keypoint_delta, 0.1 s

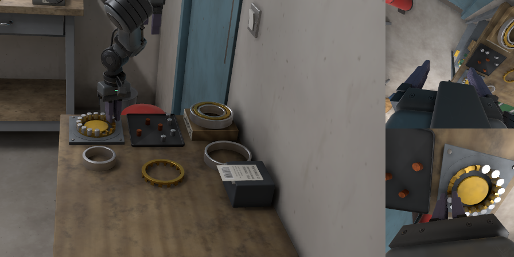R -173 832 1555, 0 100 0, -84 0 -54, 15. L -88 603 1821, 0 100 0, 43 0 -90, 94. Base. Camera 1726, 5 48 88, 99 -10 0

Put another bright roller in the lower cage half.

R500501500511500507489500493 L500500500 B500500500
